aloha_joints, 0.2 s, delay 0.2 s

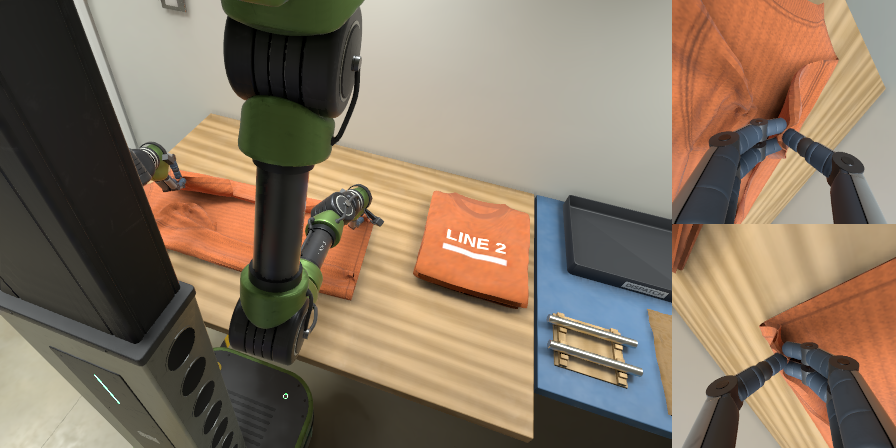R joints -3 -25 107 -50 -20 -115, 466 -231 57, 52 0 -85, -81 33 -49, 0, tips 0 -5 142, 12 7 144, -12 6 144. L joints -2 -43 125 -54 -22 -108, 354 249 112, 52 1 -85, 77 42 48, 0, tips 0 7 142, 12 -6 144, -12 -7 144. Torso joints 710. Base. Camera -317 -394 843, 67 19 -72, 33 -94 6
[-0.034, -0.759, 2.189, -0.948, -0.388, -1.884, 0.00, 0.000, 0.007, 0.142, 0.012, -0.006, 0.144, -0.012, -0.007, 0.144, -0.057, -0.429, 1.867, -0.879, -0.345, -2.010, 0.00, 0.000, -0.005, 0.142, 0.012, 0.007, 0.144, -0.012, 0.006, 0.144, 0.710, 0.000, 0.000, 0.000]

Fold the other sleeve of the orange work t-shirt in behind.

[-0.057, -0.818, 2.131, -1.288, -0.344, -1.508, 0.00, 0.000, -0.007, 0.134, 0.012, 0.005, 0.139, -0.012, 0.004, 0.139, -0.059, -0.451, 1.846, -1.046, -0.309, -1.835, 0.00, 0.000, 0.009, 0.134, 0.012, -0.004, 0.139, -0.012, -0.005, 0.139, 0.710, 0.000, 0.000, 0.000]
